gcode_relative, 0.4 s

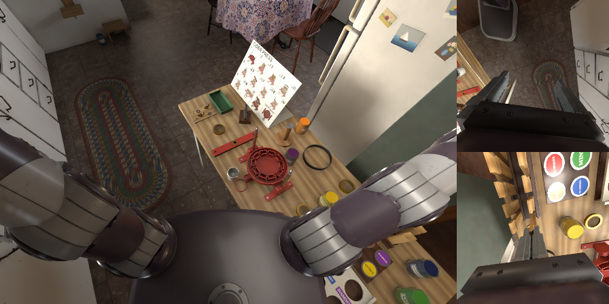R 275 -604 194, -1 -1 -100, -46 89 -1, 7. L 211 435 372, 0 1 -100, 1 100 1, 94. Base. Camera 8 -2 956, 50 0 -87, -1 -100 0

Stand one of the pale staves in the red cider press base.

T1 G91 G1 X11.5 Y21.6 Z101.0 A0.2 B-0.2 C-4.8 S0.0
